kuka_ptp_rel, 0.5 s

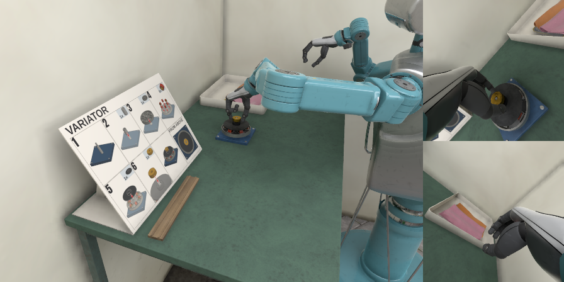R joints 70 31 -26 135 35 -110 41, 533 -170 204, 34 5 -94, 93 15 35, 24, tips 15 27 124, 21 66 125, 4 66 125. L joints 121 55 -109 113 59 -70 78, 589 270 76, 0 1 -100, -97 -23 -1, 20, tips 17 -22 124, 15 -69 125, 7 -45 69. Torso joints 169. Base. Camera -22 1084 565, 58 -64 -50, -74 -67 0

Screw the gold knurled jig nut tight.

L: GRIP(1.1)
L: SET_thumb({thumb_x -5.7, thumb_y -8.5, thumb_z -1.8})
L: SET_index({index_x 2.5, index_y 8.1, index_z -1.8})
